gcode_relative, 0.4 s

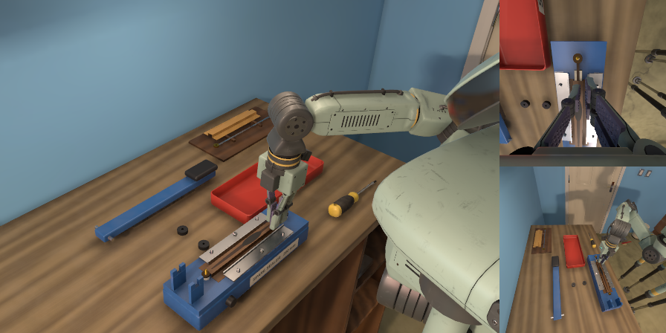R 556 49 101, 6 1 -100, -95 -29 -6, 8. Base. Camera -90 548 793, 68 -45 -57, -53 -85 4

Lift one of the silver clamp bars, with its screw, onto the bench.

G91 G1 X-3.7 Y-21.3 Z1.5 A0.8 B-3.0 C0.0 S12.0
